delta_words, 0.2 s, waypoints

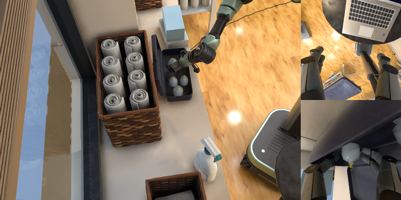R 29 1175 953, -55 72 42, -61 0 -80, 55, tips 0 -37 146, 12 36 147, -12 35 146. L 793 769 244, 0 100 0, -79 0 61, 126, tips 0 75 145, 12 -74 147, -12 -74 147. Camera 1207, -6 84 53, 100 8 0

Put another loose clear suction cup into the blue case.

R left 1 up 40 open 6t500496500i500504500m500505501 L up 1
